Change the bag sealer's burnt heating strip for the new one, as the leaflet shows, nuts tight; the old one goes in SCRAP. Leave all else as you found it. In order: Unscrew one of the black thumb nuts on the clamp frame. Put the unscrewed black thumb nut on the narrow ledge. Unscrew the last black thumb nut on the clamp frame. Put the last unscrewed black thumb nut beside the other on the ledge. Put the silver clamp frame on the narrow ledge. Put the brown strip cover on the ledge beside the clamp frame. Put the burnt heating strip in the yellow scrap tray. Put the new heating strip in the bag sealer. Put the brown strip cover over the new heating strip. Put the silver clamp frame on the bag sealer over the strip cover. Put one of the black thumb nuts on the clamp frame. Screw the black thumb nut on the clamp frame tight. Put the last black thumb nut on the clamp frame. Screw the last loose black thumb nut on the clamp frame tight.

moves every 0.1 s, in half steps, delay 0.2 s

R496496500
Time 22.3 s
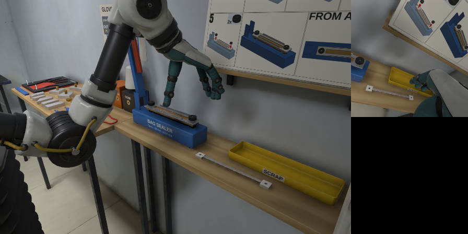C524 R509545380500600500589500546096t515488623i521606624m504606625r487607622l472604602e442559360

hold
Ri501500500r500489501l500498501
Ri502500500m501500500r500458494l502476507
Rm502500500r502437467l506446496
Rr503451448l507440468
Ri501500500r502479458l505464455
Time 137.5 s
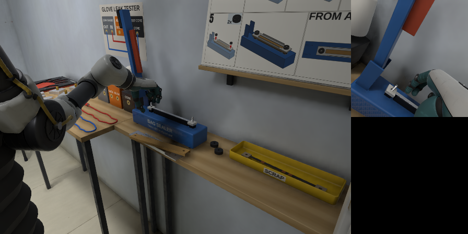C524 R475578451519596520565472571048t515516624i524577625m506582625r490540566l479539559e433546346

R488528442488484508500t501513498i500492499m500495499r500500498l500500499
R492528452480488513500t500502500i501500500m500498500r500499500l500500501
R495526462477490517500t500513498i499495499m499493499r500500499l500500499
R495526472477494517500t499495501i500504501m500501501r500500501l500500501
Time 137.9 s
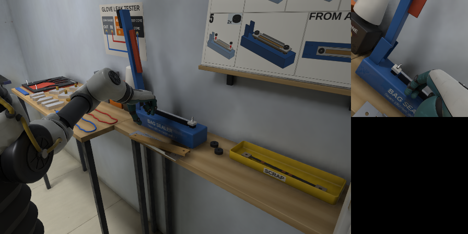C524 R473584438515597520556475579040t516519624i524573625m507576625r490540566l479540559e433550331

R495524482480496513500
R496518490486498508500
Ri500501500m500501500
hold
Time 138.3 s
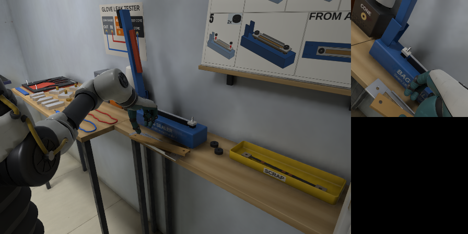C524 R472590431504600506554493584037t515522624i524574626m506574625r490540566l479539560e437550330

hold
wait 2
R500498502
hold
hold
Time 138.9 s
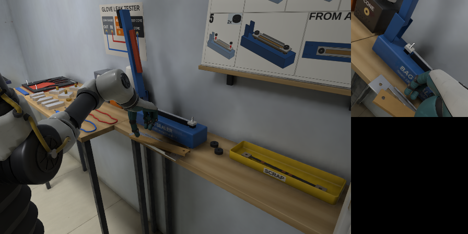C524 R471591431502600503554496584041t515519625i524575626m506575625r490540566l478539560e438550331

hold
R504510494500506500500
R508524490500510500500
R506532492
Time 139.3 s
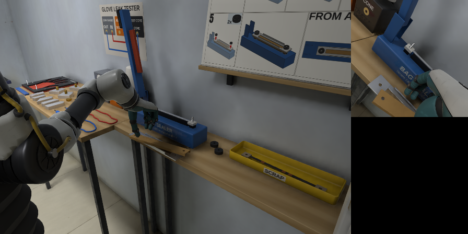C524 R472592431502600503554496584041t515519625i524575626m506575625r490540566l478539560e438550331

R500530498
R498522498
R498512498
R498504500
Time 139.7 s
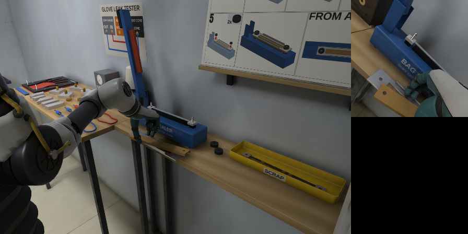C524 R473598430502600503557497582041t515519625i524575626m506575625r490540566l478539560e438550331

hold
hold
Rt500507500i500493500m500495501
R500500500t500513500i500487500m500489501
Rt500506500i500494500m500494500
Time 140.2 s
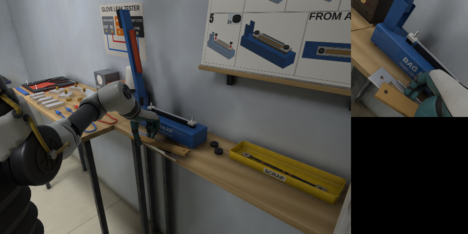C524 R473599430503600503557496582041t515519625i524575626m506574625r490540566l478539560e438550331

Rt501510497i499495498m500496497r500500499l500500499
R498492500496502498500t502525492i498490496m500492495r500500497l500500497
R496486502494502494500t504535485i498484494m499486493l501500497
R496478502494506494500t504533487m499485494r500500497
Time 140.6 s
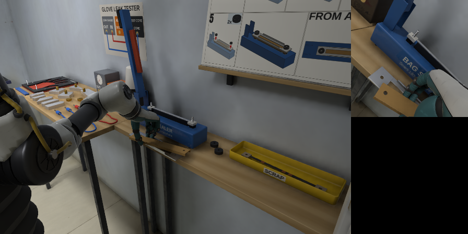C524 R473600430502600503557497582028t515525624i524568625m506568625r490540566l478539559e438550331

R498470502498510496500t504533487i498482494m499484494r500500497l501501498
R502450514500508500500r500500497l501500498
R509434526500504500500r500500497l500500498
R515428542500504500500r500500497l500500498
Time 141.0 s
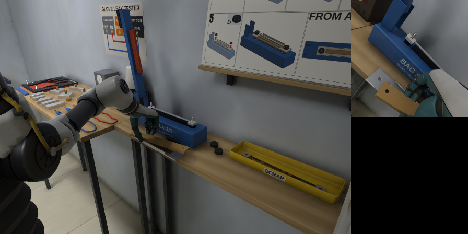C524 R473596430505600499561497580026t515527624i524568625m506568625r490540562l479540556e436549333

R520432555500506500500
R522438563500508500500r500501498l500501498
R524444567500510498500
R524450567500510498500
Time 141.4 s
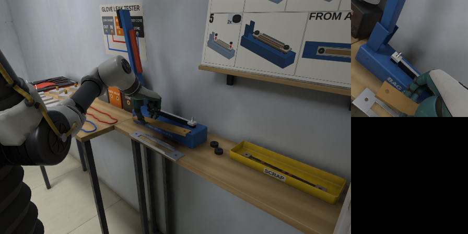C524 R477581440505600499564497577026t515527624i523568625m506568625r490540559l479540553e439545346

R524458565500508500500r499501499l500501499
R520472555500506500500
R515488544500504500500
R507502522r500501499l500500499
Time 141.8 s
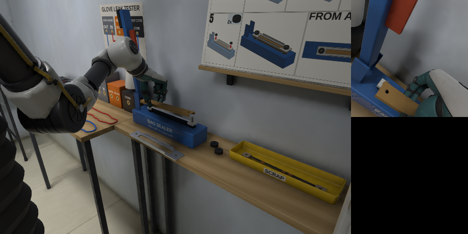C524 R482573454505600499569498572026t515527624i523568625m506568625r490541557l478541552e442538362

R502510506
R498508498
hold
hold
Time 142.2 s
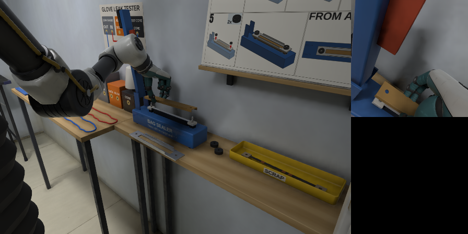C524 R484574458504600498570498572026t515527624i523568625m506568625r490542556l478542551e443536364

hold
R500502494506500502500
R502510490510498504500
R504514486512498504500
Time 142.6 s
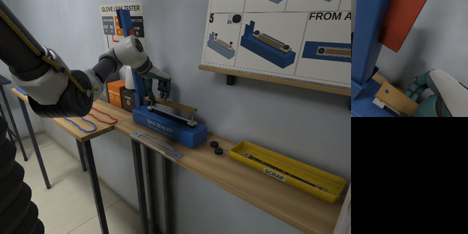C524 R484575458504600500570497572026t515527624i523568625m506568625r490542556l478542551e443536364

R502510488512498504500
R500508492
R498504498
R498502500
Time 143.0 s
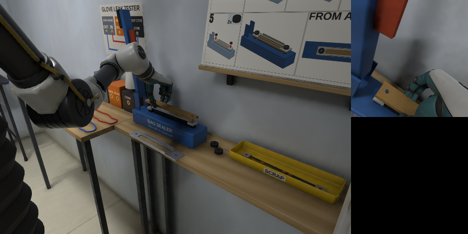C524 R485577456502600507569494572026t515527624i523568625m506568625r490542556l478542551e444539359

hold
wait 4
R496494496
hold
Rt503533486r500501500
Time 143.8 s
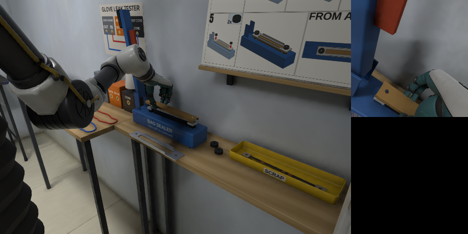C524 R485578456502600507569494572026t515527624i523568625m506568625r490542556l478542551e445539358

hold
hold
R500500500502498500500
R502500502
